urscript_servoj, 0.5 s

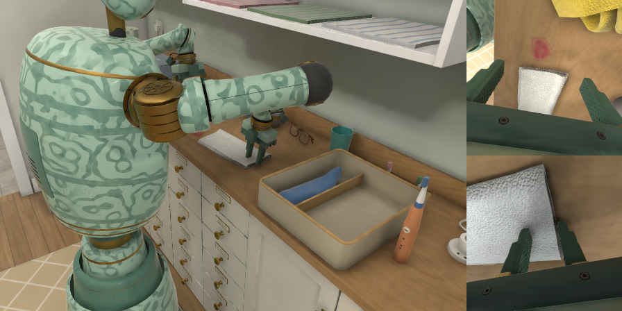R joints 110 25 -121 104 -100 64 48, 461 -81 21, -2 15 -99, 14 -98 -15, 35. L joints 65 59 -45 122 133 -122 14, 422 241 131, 0 -25 -97, 100 8 -2, 100. Torso joints 276. Base. Camera -200 -855 600, 52 70 -49, 81 -58 3
servoj([1.9281, 0.4409, -2.1083, 1.8221, -1.7479, 1.1127, 0.8403]) # right
rq_move(174) # right
servoj([1.1408, 1.0265, -0.7915, 2.1291, 2.3158, -2.1346, 0.2408]) # left
rq_move(23) # left
set_torso([0.276])
set_base([0.000, 0.000, 0.0000])

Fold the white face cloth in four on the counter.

servoj([1.9112, 0.4353, -2.1125, 1.8102, -1.7559, 1.1026, 0.8429]) # right
rq_move(178) # right
servoj([1.1410, 1.0254, -0.7918, 2.1272, 2.3157, -2.1353, 0.2402]) # left
